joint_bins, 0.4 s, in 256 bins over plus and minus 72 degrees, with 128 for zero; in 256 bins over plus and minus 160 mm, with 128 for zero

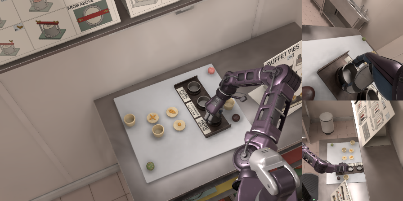R joints 60 118 -107 94 -24 49 68, 172 -502 45, 0 0 -100, 72 69 0, 51, tips 13 6 104, 20 70 105, 5 69 105, -8 35 49, -18 34 45. Torso joints 685. Base. Camera 239 305 1374, 14 -55 -83, -99 -12 -9

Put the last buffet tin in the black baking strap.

128 128 128 128 128 128 128 197 128 118 128 128 136 128 128 137 128 128 128 128 128 128 128 128 128 128 128
